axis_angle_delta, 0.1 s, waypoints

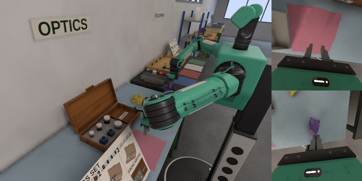R 431 -222 205, 1 1 -100, 0 -100 -1, 2. L 412 308 121, 0 -1 -100, 0 -100 1, 30. Base. Camera 155 1039 829, 38 -79 -48, -88 -46 6

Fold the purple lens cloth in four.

right position: 0.0 -3.7 -2.9; rotation: -0.80 -0.08 0.59 0.7; gripper: 0.0
left position: 0.0 0.1 0.0
base: 0.0 0.0 0.0
